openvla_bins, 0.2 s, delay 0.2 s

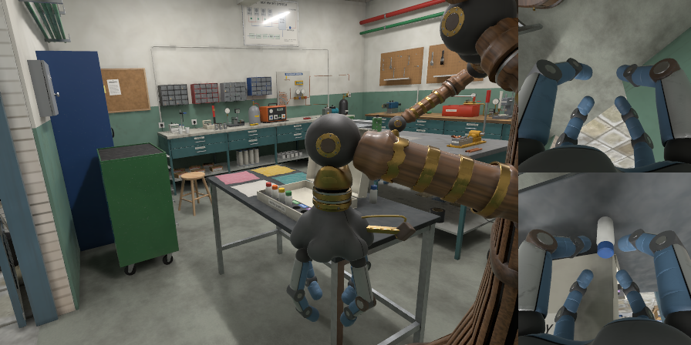R 603 29 1568, -28 95 16, -47 1 -88, 62, tips 0 -40 179, 40 -1 179, 0 41 179, -41 0 179. L 124 225 533, 5 97 25, 48 20 -85, 56, tips 0 37 179, 38 0 179, 0 -38 179, -38 0 179. Base. Camera 590, -5 -97 -26

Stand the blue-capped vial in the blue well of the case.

127 131 128 128 128 128 72 128 128 127 128 127 127 128 127 127 129 128 127 128 128 128 128 128 128 73 128 128 128 128 128 128 128 128 128 128 128 128 128 128 128
